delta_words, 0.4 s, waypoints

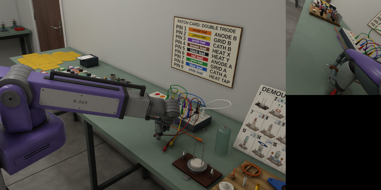R 70 682 975, -12 99 -6, -4 5 100, 0, tips 17 37 103, 19 59 103, 7 33 70, -8 28 64, -17 31 56. Base. Camera 708, 0 43 90, 100 -1 0

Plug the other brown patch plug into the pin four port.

R right 26 up 101 away 31 tipaway 2 tipright 12t501505497i500495498m500500500r500500499l501500501
